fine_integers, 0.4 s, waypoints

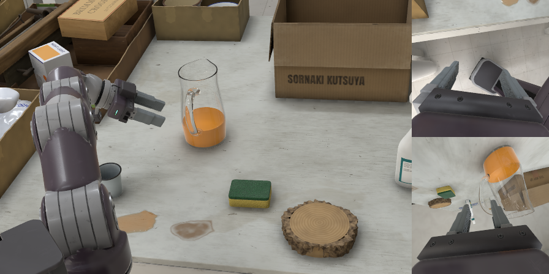R 503 -545 163, -35 -77 -53, 86 -50 15, 46. L 340 2 187, 6 -43 -90, -92 -38 12, 94. Camera -682 -25 993, 72 -39 -58, -53 -84 -10
50298,-54464,16291,20632,10806,-10198,4645,34004,231,18727,23260,-15058,4092,9400

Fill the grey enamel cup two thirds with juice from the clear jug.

48619,-58299,14646,20577,10889,-10159,4646,34001,212,18699,23257,-15058,4111,9400
